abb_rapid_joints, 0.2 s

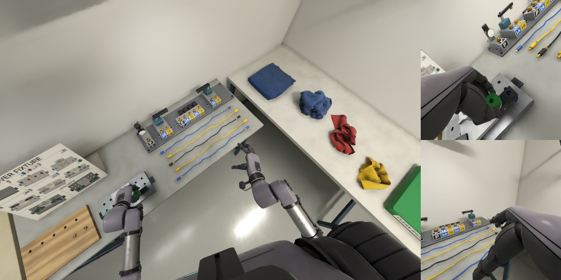R joints -40 17 136 163 34 -108, 342 -197 1090, 57 32 -75, 75 -57 33, 96, tips 15 -12 123, 26 105 124, 5 106 125, -16 106 122, -40 102 103. L joints -26 18 109 5 -47 19, 339 368 941, 0 1 -100, -99 -14 0, 27, tips 15 -25 124, 22 -68 126, 5 -67 125, -12 -42 56, -28 -40 51. Torso joints 678. Base. Camera 213 -17 1765, 35 -11 -93, -30 -95 0
T_ROB_R: MoveAbsJ [-40.2,16.9,136.4,162.7,33.6,-108.2], vmax, fine, tool0;
T_ROB_R: g_MoveTo 96.0;
T_ROB_R: Set_thumb [15.0,-12.1,123.1];
T_ROB_R: Set_index [25.9,105.4,124.4];
T_ROB_R: Set_middle [5.0,106.3,125.3];
T_ROB_R: Set_ring [-16.1,106.2,121.7];
T_ROB_R: Set_little [-39.7,102.0,103.2];
T_ROB_L: MoveAbsJ [-26.0,18.0,109.4,4.6,-47.0,19.0], vmax, fine, tool0;
T_ROB_L: g_MoveTo 27.2;
T_ROB_L: Set_thumb [15.1,-25.1,124.1];
T_ROB_L: Set_index [22.3,-67.7,125.7];
T_ROB_L: Set_middle [5.0,-66.9,125.0];
T_ROB_L: Set_ring [-11.7,-41.8,56.2];
T_ROB_L: Set_little [-27.7,-39.7,51.1];
Set_torso [677.9];
Set_base [0.0,0.0,0.0];

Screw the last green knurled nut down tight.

T_ROB_R: MoveAbsJ [-40.2,16.8,136.5,162.6,33.6,-108.2], vmax, fine, tool0;
T_ROB_L: MoveAbsJ [-26.4,20.7,109.8,11.2,-45.8,11.9], vmax, fine, tool0;
T_ROB_L: g_MoveTo 12.3;
T_ROB_L: Set_thumb [18.9,-62.1,108.9];
T_ROB_L: Set_index [20.4,-47.0,119.2];
T_ROB_L: Set_middle [5.0,-49.5,117.7];
T_ROB_L: Set_ring [-11.5,-41.5,56.4];
T_ROB_L: Set_little [-27.4,-39.9,50.9];
